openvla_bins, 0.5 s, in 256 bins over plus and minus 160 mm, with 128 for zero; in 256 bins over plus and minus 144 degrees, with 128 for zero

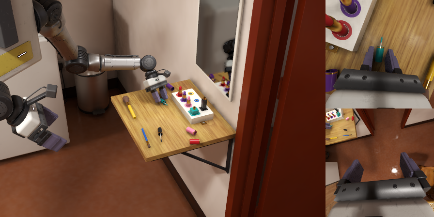R -275 57 1109, 61 44 66, 37 58 -73, 94. L -7 -47 2040, 37 93 4, -80 34 -49, 30. Base. Camera 2016, 1 -81 -58

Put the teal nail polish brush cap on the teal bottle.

128 128 128 128 128 128 255 128 128 128 128 128 128 42 128 128 128
